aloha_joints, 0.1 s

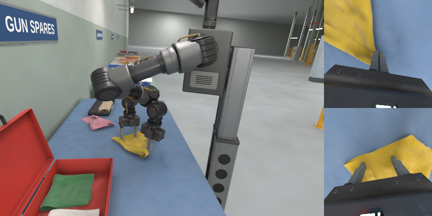R joints 69 -8 -110 75 -69 -16 44, 422 42 814, 1 1 -100, -77 -64 -1, 73. L joints 70 20 -128 135 -71 -53 92, 262 192 845, 13 -6 -99, -92 37 -14, 2. Torso joints 842. Base. Camera 78 1049 1351, 15 -94 -32, -98 -18 7
[1.218, 0.348, -2.235, 2.364, -1.231, -0.926, 1.614, 0.01, 1.206, -0.145, -1.914, 1.314, -1.196, -0.287, 0.775, 0.66, 0.842, 0.000, 0.000, 0.000]

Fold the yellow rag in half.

[1.218, 0.352, -2.233, 2.364, -1.228, -0.925, 1.607, 0.00, 1.204, -0.164, -1.919, 1.268, -1.194, -0.268, 0.754, 0.74, 0.841, 0.000, 0.000, 0.000]
